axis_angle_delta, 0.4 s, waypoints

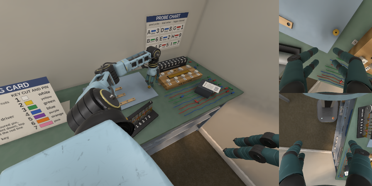R 282 -43 406, 0 0 -100, 0 100 0, 112, tips 19 -66 131, 19 66 131, -19 66 131, -19 -66 131. L 469 509 120, 3 -9 -100, 92 40 -1, 36, tips 18 26 131, 19 -26 131, -19 -26 131, -19 26 131. Base. Head 59 47. Camera 94 71 618, 35 58 -73, 86 -51 0

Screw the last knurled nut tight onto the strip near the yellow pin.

right position: 0.0 0.0 0.0; rotation: -0.15 0.99 0.05 0.1
left position: 3.4 4.6 -3.5; rotation: 0.01 0.00 1.00 46.1; gripper: 3.6; index: 0.0 0.0 0.1; middle: 0.0 0.0 0.0; ring: 0.0 0.1 0.0
base: 0.0 0.0 0.0
